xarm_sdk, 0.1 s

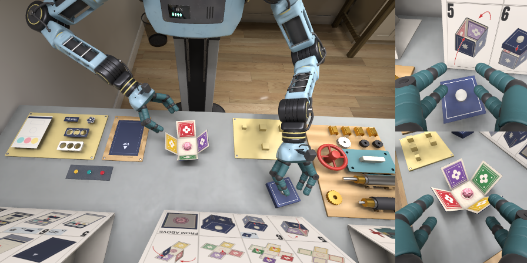R 382 -79 896, 35 72 -60, 89 -45 -2, 74, tips 18 -45 131, 19 45 131, -19 45 131, -19 -45 131. L 591 313 884, 81 8 -58, 9 -100 0, 38, tips 19 27 131, 19 -27 131, -19 -28 131, -19 27 131. Base. Camera 744 50 1445, -50 -3 -87, -6 100 0
right.set_servo_cartesian([382.5, -79.0, 896.3, -178.5, -53.0, 62.3])
right.set_gripper_position(563)
right.move_thumb(18.4, -45.2, 131.1)
right.move_index(18.6, 45.0, 131.1)
right.move_middle(-18.6, 45.3, 131.1)
right.move_ring(-18.6, -45.3, 131.4)
left.set_servo_cartesian([591.5, 313.1, 884.4, -179.8, -54.9, 5.2])
left.set_gripper_position(288)
left.move_thumb(18.7, 27.0, 131.2)
left.move_index(18.6, -27.1, 131.2)
left.move_middle(-18.6, -27.6, 131.1)
left.move_ring(-18.6, 27.4, 131.1)
base.move(0.0, 0.0, 0.0)

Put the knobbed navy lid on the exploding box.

right.set_servo_cartesian([380.5, -78.5, 897.0, -179.8, -53.7, 63.8])
right.move_thumb(18.4, -45.0, 131.2)
right.move_index(18.6, 44.6, 131.2)
right.move_middle(-18.6, 46.1, 131.5)
left.set_servo_cartesian([593.4, 313.2, 881.4, -180.0, -54.9, 5.5])
left.set_gripper_position(284)
left.move_thumb(18.7, 26.8, 131.2)
left.move_index(18.6, -26.4, 131.2)
left.move_middle(-18.6, -28.1, 131.4)
left.move_ring(-18.6, 28.3, 131.3)
base.move(0.1, -0.2, 0.0)
